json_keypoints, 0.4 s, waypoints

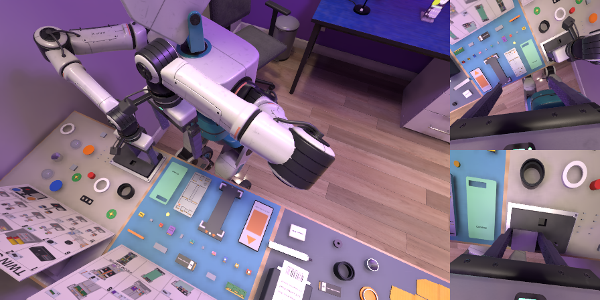R 341 -42 36, 0 0 -100, 31 -95 0, 71. L 269 143 298, 0 0 -100, 0 -100 0, 128. Base. Camera 431 459 826, -37 -33 -87, -69 72 2
{"right": {"points": [340.4, -42.0, 156.2, 326.6, 1.1, 36.1, 354.5, -85.5, 36.2]}, "left": {"points": [268.7, 143.5, 418.4, 268.6, 69.4, 298.5, 268.5, 217.4, 298.3]}, "base": [0.0, 0.0, 0.000]}

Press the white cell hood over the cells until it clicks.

{"right": {"points": [340.6, -41.8, 168.2, 326.7, 0.7, 48.0, 354.4, -85.1, 48.3]}, "left": {"points": [268.7, 143.6, 418.2, 268.6, 69.5, 298.3, 268.6, 217.5, 298.2]}, "base": [0.0, -0.1, 0.000]}
